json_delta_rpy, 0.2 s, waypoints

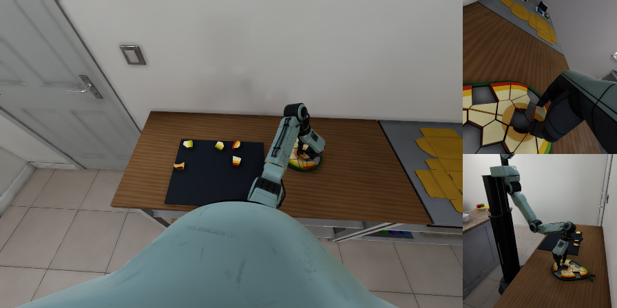R 608 -327 906, 0 1 -100, -37 -93 -1, 21, tips 20 29 148, 20 83 150, 8 54 76, -14 52 68. Base. Camera 101 4 1632, 55 4 -83, 7 -100 0

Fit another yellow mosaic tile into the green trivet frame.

{"arm": {"position": {"x": 1.8, "y": -19.3, "z": -7.0}, "rotation": {"roll": -0.5, "pitch": -0.1, "yaw": -6.6}, "grip": 0.05, "thumb": {"thumb_x": 1.0, "thumb_y": 11.0, "thumb_z": -2.0}, "index": {"index_x": 1.0, "index_y": -11.0, "index_z": -2.1}, "middle": {"middle_x": 0.0, "middle_y": -0.6, "middle_z": 0.2}, "ring": {"ring_x": 0.5, "ring_y": -0.6, "ring_z": 0.3}}, "base": {"forward": 0.1, "left": 0.0, "turn_left": 0.0}}
